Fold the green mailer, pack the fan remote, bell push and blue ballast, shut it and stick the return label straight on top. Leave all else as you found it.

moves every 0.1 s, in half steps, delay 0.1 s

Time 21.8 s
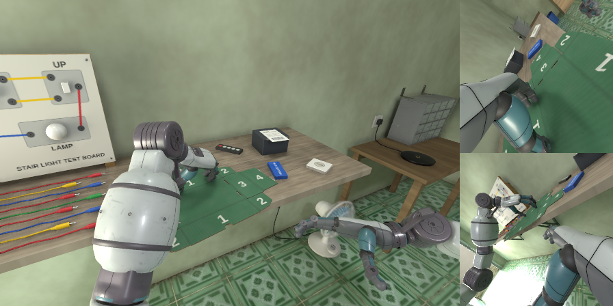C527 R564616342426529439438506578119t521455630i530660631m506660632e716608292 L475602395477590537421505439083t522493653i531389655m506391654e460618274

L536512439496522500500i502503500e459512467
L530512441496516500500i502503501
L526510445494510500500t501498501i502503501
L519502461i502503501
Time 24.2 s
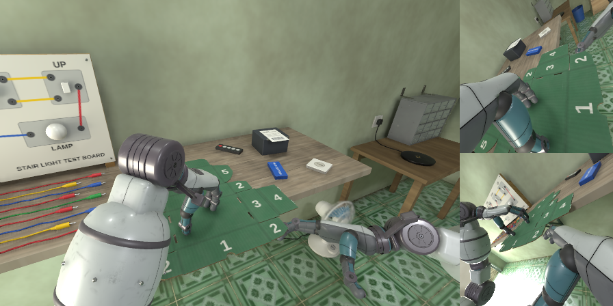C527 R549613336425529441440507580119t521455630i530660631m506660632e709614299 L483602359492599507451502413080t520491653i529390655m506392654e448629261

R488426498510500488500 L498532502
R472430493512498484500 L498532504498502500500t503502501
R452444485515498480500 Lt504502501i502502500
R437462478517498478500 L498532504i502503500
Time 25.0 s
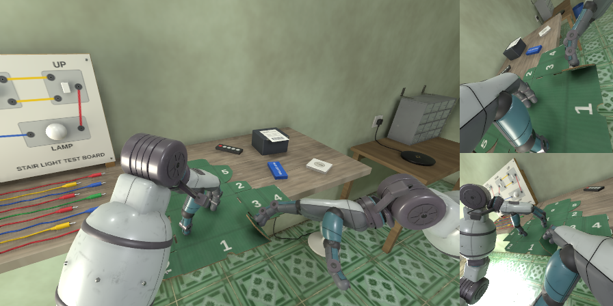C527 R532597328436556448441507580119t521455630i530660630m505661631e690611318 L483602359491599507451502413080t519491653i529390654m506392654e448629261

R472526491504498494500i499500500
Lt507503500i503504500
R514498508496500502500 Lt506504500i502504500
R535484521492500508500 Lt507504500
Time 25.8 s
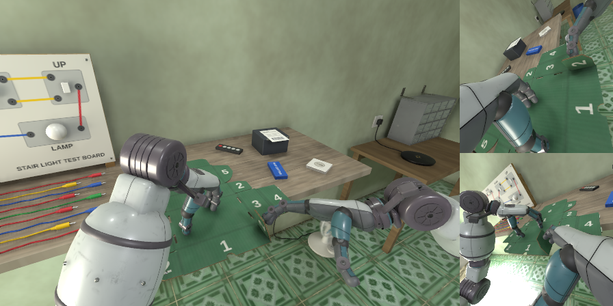C527 R541597332431548446441506580119t521455630i530660630m506660632e696611313 L483602359491599507451502413080t520492653i530391654m506392654e448629261

R528586495479506527500e560496436 Lt508504500i502504501
R503592480479508525500e533514457
R471568471485506520500e502526490
R443530466492502510500 Lt509505500i501505500
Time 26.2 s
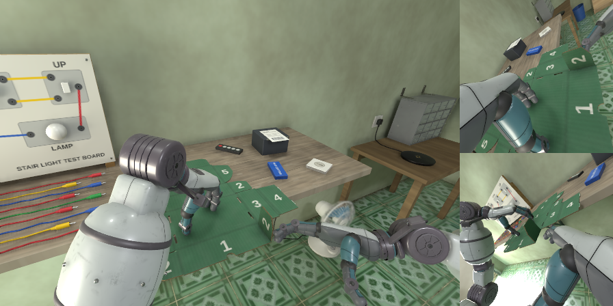C527 R545613330422527444443507582119t521455630i530660630m506660632e709611300 L483602359491599508451503413080t520492653i530391655m506392654e448629261

R439482472496500504500
R452448485 Lt509504501
R470430509 Lt509504501
R475426531
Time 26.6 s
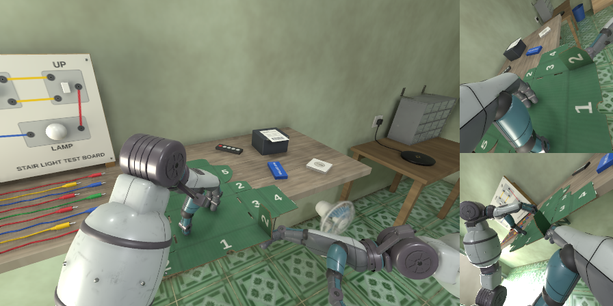C527 R535607325421522443443507582119t521455630i526659630m506660632e703615306 L483602359491599508451502413081t520493653i530392655m506392654e448629261

R479438543
R489458544i506503499 Lt510503500
R519480541i507504498e506492496 Li501503500
R555492538i507505497
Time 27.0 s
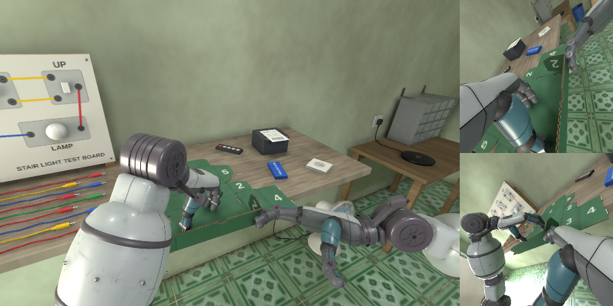C527 R533597332421522443443508582119t521455630i527657632m505659632e697615311 L483602359491599507451502413081t520493653i530392654m506392654e448629261

R569502534 Lt510504500
R559506528i503506496 Li501504501
R536506517i498500500
hold
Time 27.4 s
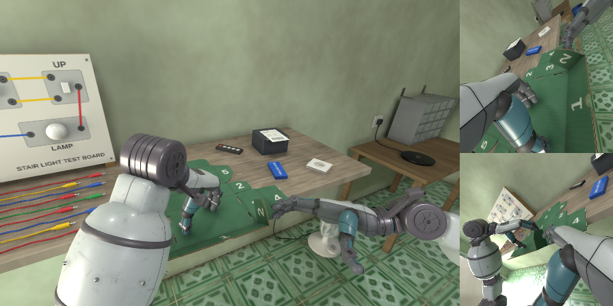C527 R545596338421523443443507582119t521455630i533662629m506660632e705611304 L483602359491599507450502413081t521493653i530392654m506392654e448629261

hold
Ri499499501
Lt507502501
Lt506501501
Lt505500501
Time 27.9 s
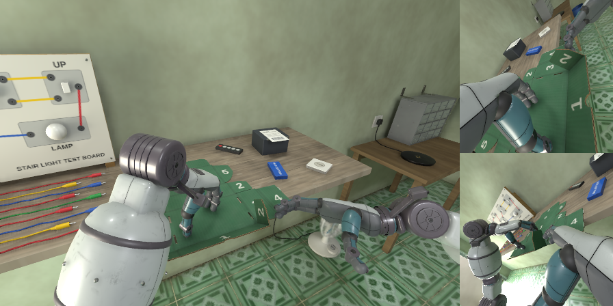C527 R546596338421523443443506582119t521455630i530660631m506660632e707611303 L483602359491599507451502413083t525495653i530391655m506392654e448629261

R498506504
Lt503499500
Lt502498500i501504500
Lt501498500
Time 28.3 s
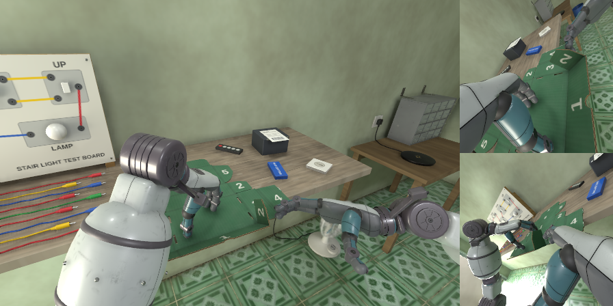C527 R546596338421523443443506582119t521455630i530660631m506660632e707611303 L483602359491599507451502413084t526496653i530391655m506392654e448629261

Lt500497500
R496498508498502498500 L498532502502502502500t499496500
R491488520492502494500 L498530500508502504500t499496500
R487472536484504488500 L498526498516502506500t498495500
R478452555477506481500 L498524496526504513500t498495501i502505501
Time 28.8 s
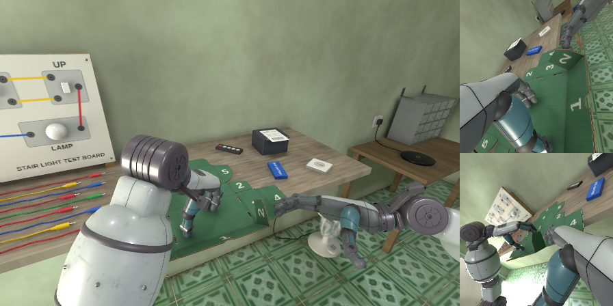C527 R545594340421523443444511582119t521455630i530660631m506660632e706610304 L483602358490599510451504413083t525495653i529391654m506392654e448630261

R472436571471508477500 L498522496532504517500t497494501
R468430581467510473500e420476574 L500522496536504517500
R465430585465510473500e412466575 L498524498537504517500t495494500
R465434587467510473500e408460571 L498526498536504517500t494493500i501505500
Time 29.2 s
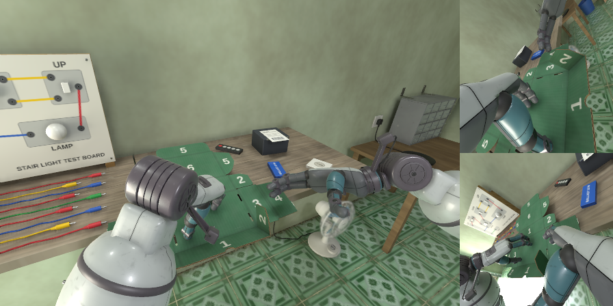C527 R540581354421523442452538580119t521455630i530660631m506660632e693608316 L484601357479593531450517415083t525495654i530392655m506392654e445636255

R465450593471508477500e408462563 L496526502530504515500
R473474601480506483500 L494526506520504511500t494493500
R479506603490504490500 L494526510510502506500t494493500
R481538595 Li500505500
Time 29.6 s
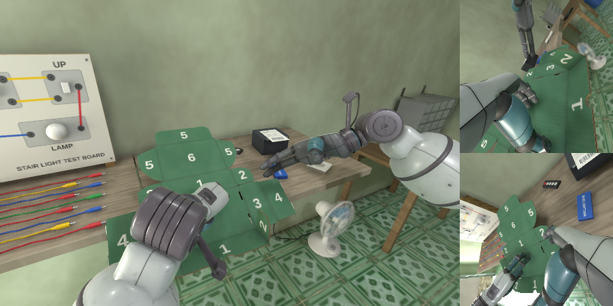C527 R535571372422523441462558572119t521455630i530660631m506660632e674601329 L484601356471584546448527419081t522493653i531392655m506392654e443643248

R476558577498502498500
R465568543 Li500504500
R454558511 L490524512502504500500
R450530484502500500500e486506506 Lt499496500i500504500
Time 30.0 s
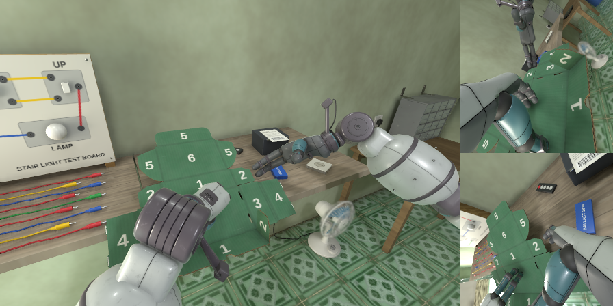C527 R530581385422523441464560572119t521455630i530660631m506660632e665604334 L485601356470584546448527419079t519491653i530392655m506392654e443643248

R459494471506500500500 Lt500497500
R479464463510496496500 Lt501497500i500504500
R491452460514492492500 Lt501498500
R483452455520488489500 Lt502498500
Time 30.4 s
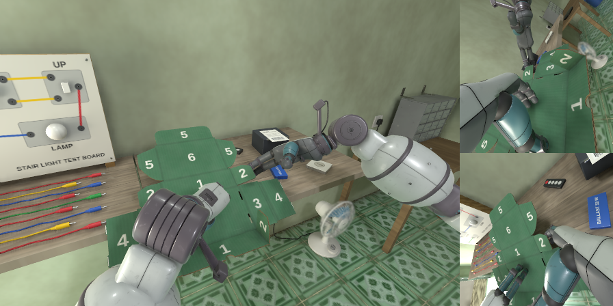C527 R524578378424527441463556574119t521455630i530661630m506660632e662603335 L485601356471583547448527419078t519491653i530392654m506392654e443644248

R463464453522486485500i500498501
R443482456523484483500e449460518 Lt503498500i499503500
R433502462520486485500e443466518 Lt503499501
R429524474520488487500e443480516
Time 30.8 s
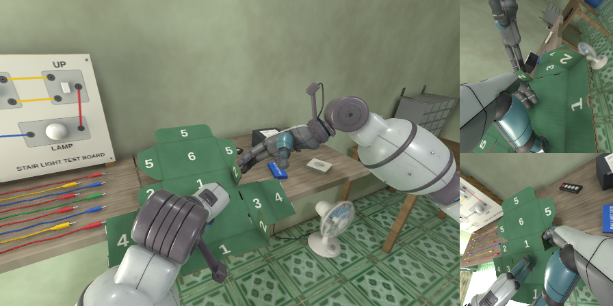C527 R516572368433544440461548579119t521455630i529660630m506660632e656595338 L485601356471583547448527419079t519491653i530392654m506392654e443644247

R436540484518490489500e448494514 Lt504499501i500503501
R450542496512494494500e466504509 Lt504500501i500502501
R470534503506498498500
R490516506 Lt505501501
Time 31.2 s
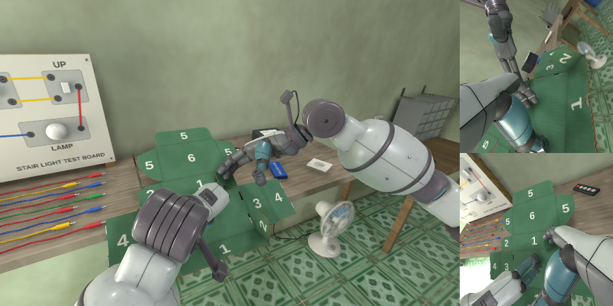C527 R505578365439555442460542582119t521455630i530659631m506660632e646593340 L484601356471584547448527419078t519490653i530392655m506392654e443643247

R512498506496500502500 Lt505502500
R540478513488504506500
R563472526482508507500 Lt505503500
R575482542476512513500i500501500 Lt506503501i499501500
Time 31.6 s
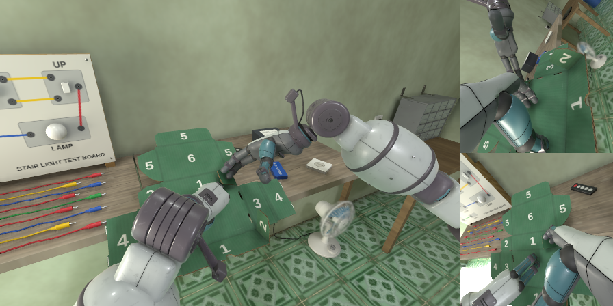C527 R510576366437551441460544580119t521455630i530659631m506660632e648594340 L484601356471584547447527419078t520490653i530392655m506392654e443643248

R566508552474512515500e561528480
R538544559472510513500 Lt506503501
R502560554474508511500 Lt506504500i500500499
R465558535476506509500 L490526512498500498500t507504500
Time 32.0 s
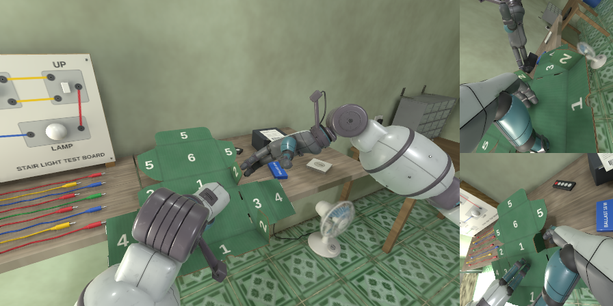C527 R521578375428533439462554575119t521455630i530660631m506660632e659598337 L485601356471583547447527419078t520491654i530393655m506392654e443643247

R443536516480506509500 L490526514494500496500
R438514502486506508500 L490526516484500490500t507505500
R450504496 L488526516474500485500
R472504497500502502500 L489524518468500483500i499500501
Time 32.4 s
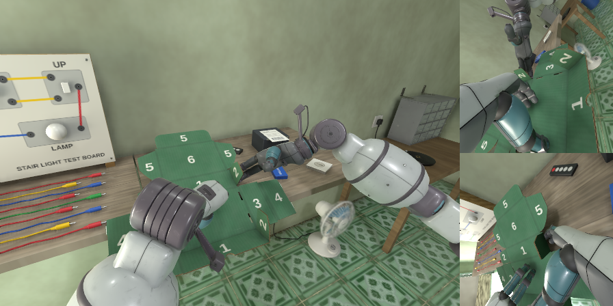C527 R511583378424521438461561569119t521455630i529661630m506660632e652605338 L484601357474588540448522417079t521491653i530392654m506392654e443641250

R490508498504498504500i502497501 L489526518464500483500t506505500
R500514496508492506500 L490526516462498485500
R506516492514488506500i504494504e512512494 L492526516462498487500t500501500
R512520490522484511500i504493505e518518493 L494526514468498491500t496498500i502500501
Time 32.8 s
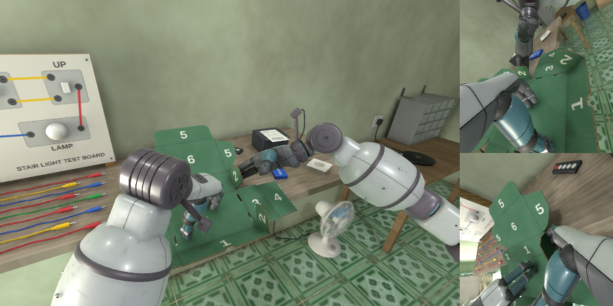C527 R510585377425521437459559570119t521455630i527664627m506660632e651607338 L483602358487597520450510414084t527496653i528391654m506392654e446634256

R516522484534480515500i505492506 L496526510474498495500t495497500
R523532483545474519500i505492506 Lt496497500
R525534483553472522500i505492506 Li502500501
R520540485557478520500i505493506 Lt498498500
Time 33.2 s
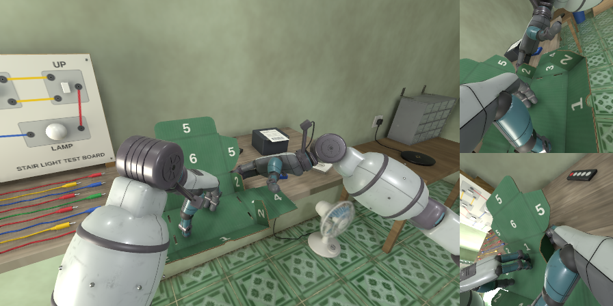C527 R514591375431531434444536575119t521455630i529661629m506660632e656612336 L483602358493599509451504413082t523494653i529392655m506392654e448630261

R512544486559484518500e533540477 L498524504t498498500i502500500
R504548488561494518500e537536475 Li503500500
R494546488556504516500 Lt498497500
R482538483542520511500
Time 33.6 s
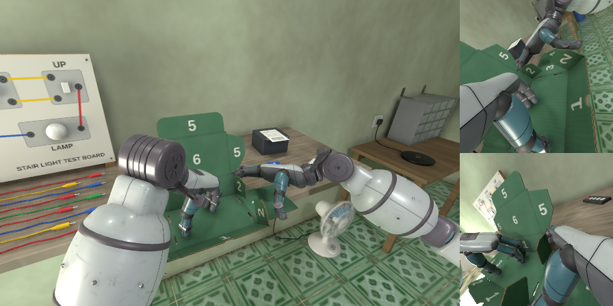C527 R517600373430548447438497578119t521455630i531658631m506660632e663620331 L483602358492599507451502413082t522494653i530392655m506392654e448629261

R475526479526528509500i502496503
R473516477514526508500
R476508483504520506500
R484506490i501496503 Lt498496500
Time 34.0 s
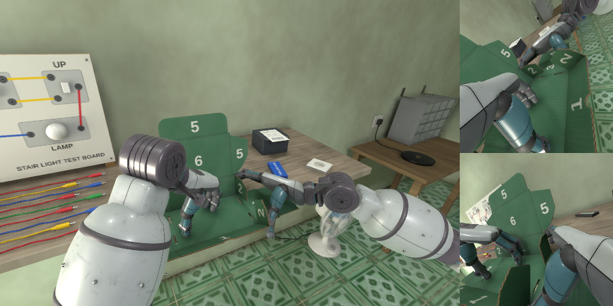C527 R513604371419549469455480587119t521455630i531659631m506660632e670623327 L483602358492599507451502413082t522494653i530392655m506392654e448629261

hold
Li501500500
hold
Rt501503502i500498501m500498502
R492504496500498498500t501507505i500499500m500494506
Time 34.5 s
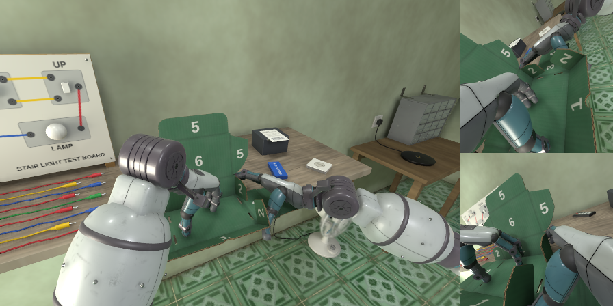C527 R512604371417548471458481589119t521455630i530659631m506660632e670624327 L483602358491599507451502413081t521493653i530391654m506392654e448629261

R492500496498500498500t500509510i500499501m500491509
R492496496496502498500t501512511i501499501m500489510 Li501500501
R490494498494506498500m500489509 Lt499496501
R490492500492506498500t504512507m500489508 Lt500496501
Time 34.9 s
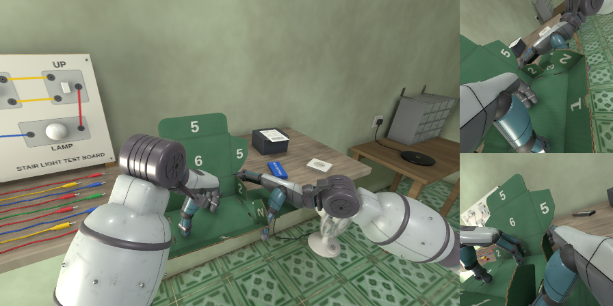C527 R512603370417548471458483589119t518460636i529661629m506651641e669624327 L483602358491599507451502413081t520493653i530392654m506392654e448629261

R492488502490504498500t504513508m500489507 Lt502496500
R494484504488504498500m500495503 Lt503497500
R496482506488504498500i501499501m500501498 Li501498500
R496482506488502498500t507503504i501498502m501497501 Lt504498500
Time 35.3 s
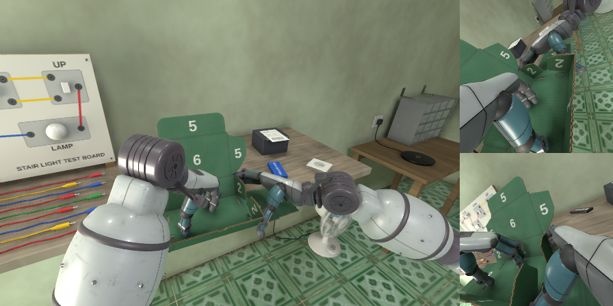C527 R511602371417547469460490591119t514467641i529660630m505642648e668623328 L483602358492599508451503413079t519491653i530393655m506392654e448629261

R498480508488502498500t509500499i500495503m501494501e494482510 Li501497500
R500484510492502498500t508498498i501497502 Li501497500
R500484510494502498500t507502500m501495502 Lt505498501
R500486510496502496500t505506503m501497501 Lt505499501i501497500
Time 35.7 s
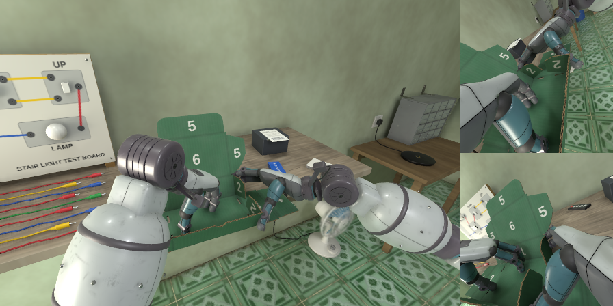C527 R511599372418545466460497592119t516464638i529657632m505641648e667621330 L483602358492599508451502413079t519491653i530393655m506392654e448629261

R502486510t504507504 Lt505499501i501496500
R502488508500502498500 Lt505500500
Rt504507504i502500500m502495501 Lt506500500
Lt506501500
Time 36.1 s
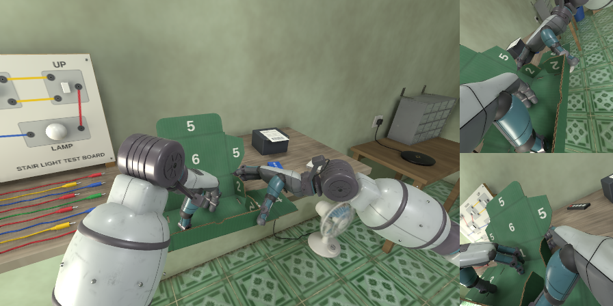C527 R511598373418545464460500592119t516467640i528656633m505640649e666619330 L483602358491599507451502413078t520491653i530392655m506392654e448629261

Rt504507504i502499500m502494501
R500496502
Rt503507505i502499501m501493502 Lt506501500i502496500
R500498502
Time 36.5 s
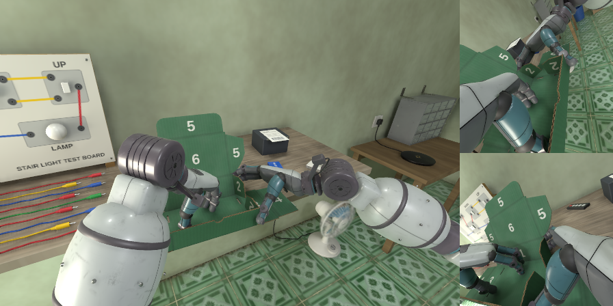C527 R512598373418545464460501592119t516470642i528655633m505640649e666619330 L483602359491599507451502413079t521491653i530392655m506392654e448629261

Rt501508504i502498503m501491503 Lt505502501
Rt501510504i502497502m502490502 Lt505502501i502495500
Rt501512505i502496503m502489503
Rt501512505i502496503m502488503
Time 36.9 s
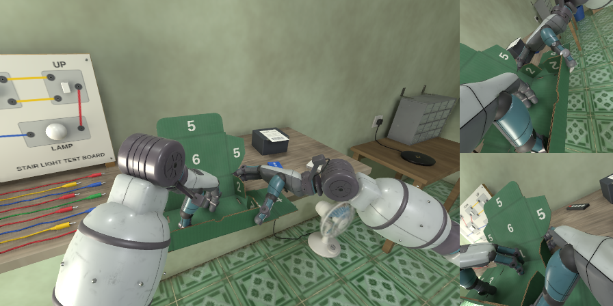C527 R512597373418545465461500592119t516473644i529653635m505639650e666619330 L483602359491599507451502413079t522491654i530392654m506392654e448629261

R498500502t501512505i501497503m501488503 Lt504503500
Rt501512504i501497503m501487503
Rt501513504i501496503m502486503
Rt501514504i501495503m502485503 Lt504504500
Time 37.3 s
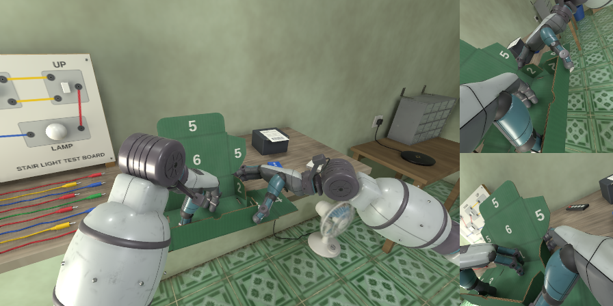C527 R512597373418545465461500592119t516478646i529649639m505636652e666619330 L483602359491599507451502413079t522491654i530392654m506392654e448629261

R498502502t501514504m502484503 Li502494500
Rt501515504m502484503
Ri500499501m502484503
Ri499492504
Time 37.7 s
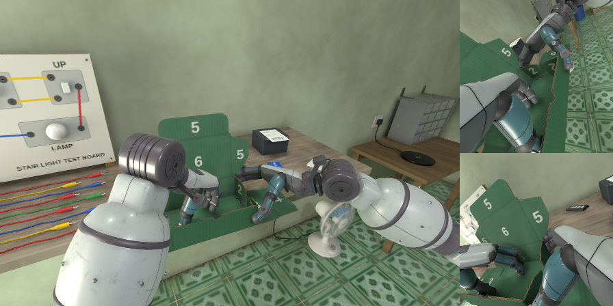C527 R512597373418545466462499592119t515481647i530644641m505634653e666619330 L483602359491599507451502413079t522492654i530392654m506392654e448629261

Lt503505499
Rt501515504i499493504
Ri500496502m501485502
Lt502503500
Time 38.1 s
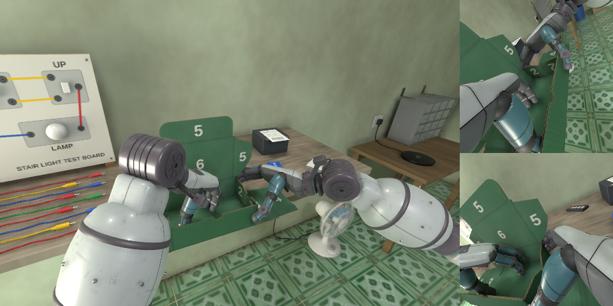C527 R512597373418546466461499592119t515482647i529637645m506632654e666619330 L483602358491599507451502413082t523494653i530391654m506392654e448629261

Rt502514504i500497501m501484502
L502520504496502502500t500498501i501501501m500502500
L502512504t499493500i500506500m500506500
L502500502t499489500i500509500m500509500e494486500
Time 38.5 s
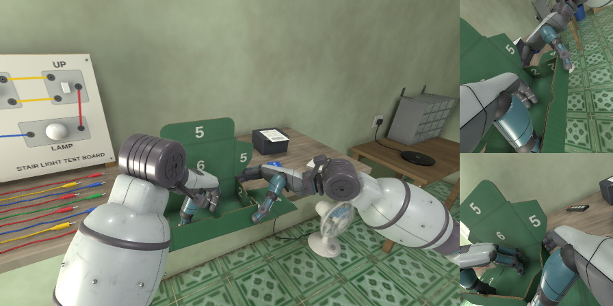C527 R512597373418546465461499592119t515483648i529633647m506632654e666619330 L483602359491599507451502413082t523494653i530391655m506392654e448629261

R496504504498500500500 L502476498498500502500t499487500i501511500m500510500e478458495
Rt500512502i500498501m500482502 L502446490498498500500t499488500i501512500m500511500e476442499
Rt497511501 L509416480500494496500t499491500i500506500m500505500e470424497
L513404476502490494500t500498500i500505500m500505500e472422499
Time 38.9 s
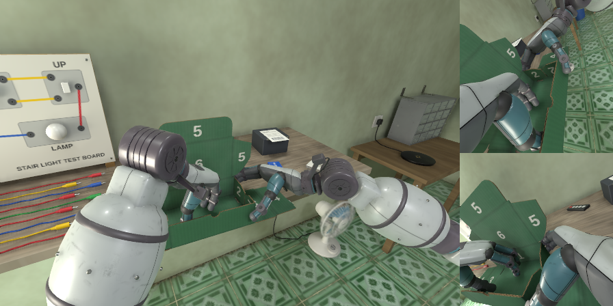C527 R511597374418545465460500592119t518485650i530634647m506633654e666619330 L483597358491599506452501412057t522481653i530402655m506404655e445622261

Rt496510501i500496502 L511398476504488494500t500498500i500504500e468412493
L511398478502486492500t501497500i500504500e476414495
R498502502498496498500t495509501i500495502 L506394484504484492500t501484497i500511498m500506498e486412500
R498504502498494498500 L504394490504482490500t500499500i500501500m499500500e486410494
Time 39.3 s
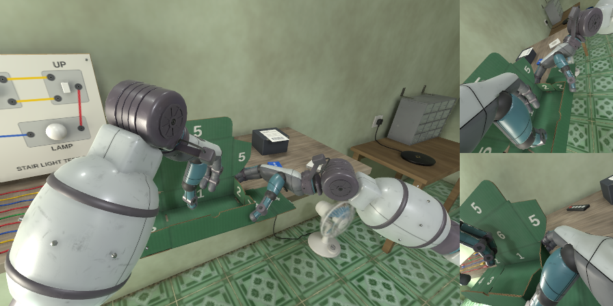C527 R511597374418545465461500592119t517485649i530635647m506634654e666619330 L486576353495600507459504409047t521476653i530408655m506409655e439605260

R498504504500494500500 L500394500504480488500m500499500e494414498
R498504504500494500500 L494394508506476488500i500495501m500497501e506424506
L489400522508472486500e516438512
Rt496509501i501494502 L483406534511466482500e518442513
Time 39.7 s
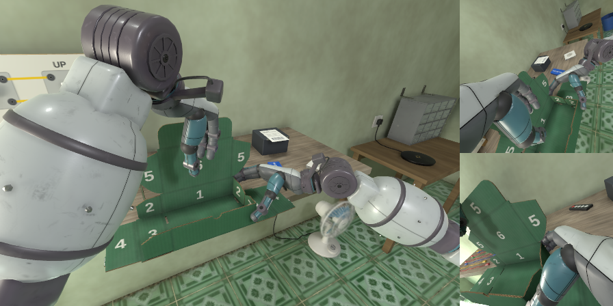C527 R511597374419545462457499590119t516485649i530634648m507634654e665620331 L486554352501600510473510404044t521474653i530410654m506409654e438587260

L477422545511460478500
L472440551513454478500
L473468549513450476500
L475490543515450474500
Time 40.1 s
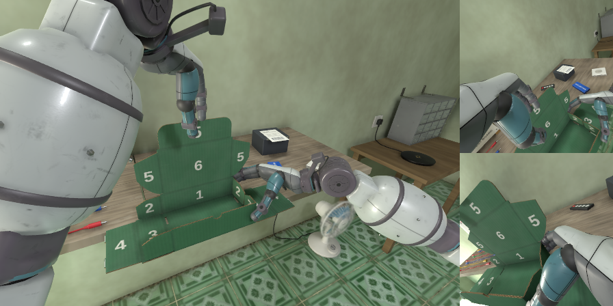C527 R511597374420545461457500590119t516485649i531634648m507634654e665619331 L482537361512598518502518402046t521475653i530409655m506409654e442577263

Rt498509501 L475506533515450474500
L479510527513452476500
L485508520511462482500
L492506514506474490500
